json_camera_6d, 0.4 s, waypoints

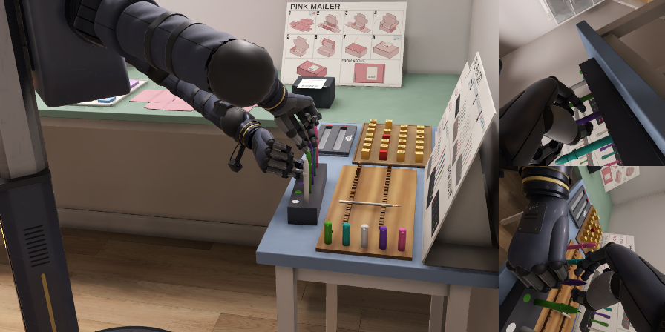R 123 -43 1317, 52 83 20, 30 -39 87, 20, tips 14 29 124, 24 64 125, 6 64 125, -10 40 66, -22 39 59. L 117 10 1345, 94 31 -17, 29 -39 88, 9, tips 15 -29 124, 15 -64 125, 6 -44 74, -10 -40 66, -21 -39 59. Base. Camera 615, -5 -92 -39
{"right": {"position": [0.123, -0.043, 1.317], "rotation": [-0.799, 0.396, 0.452, 0.296, -0.394, 0.870], "gripper": 0.020, "thumb": [0.014, 0.029, 0.124], "index": [0.024, 0.064, 0.125], "middle": [0.006, 0.064, 0.125], "ring": [-0.010, 0.040, 0.066], "little": [-0.022, 0.039, 0.059]}, "left": {"position": [0.117, 0.010, 1.345], "rotation": [-0.204, 0.868, 0.452, 0.286, -0.389, 0.876], "gripper": 0.009, "thumb": [0.015, -0.029, 0.124], "index": [0.015, -0.064, 0.125], "middle": [0.006, -0.044, 0.074], "ring": [-0.010, -0.040, 0.066], "little": [-0.021, -0.039, 0.059]}, "base": [0.000, 0.000, 0.000]}

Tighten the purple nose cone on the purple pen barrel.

{"right": {"position": [0.123, -0.043, 1.317], "rotation": [-0.800, 0.396, 0.452, 0.296, -0.394, 0.870], "gripper": 0.020, "thumb": [0.015, 0.030, 0.124], "index": [0.024, 0.064, 0.125], "middle": [0.006, 0.064, 0.126], "ring": [-0.010, 0.040, 0.065], "little": [-0.022, 0.039, 0.059]}, "left": {"position": [0.127, 0.013, 1.344], "rotation": [-0.208, 0.864, 0.459, 0.285, -0.395, 0.873], "gripper": 0.009, "thumb": [0.015, -0.030, 0.123], "index": [0.015, -0.064, 0.125], "middle": [0.006, -0.044, 0.074], "ring": [-0.010, -0.040, 0.066], "little": [-0.021, -0.039, 0.058]}, "base": [0.000, 0.000, 0.000]}
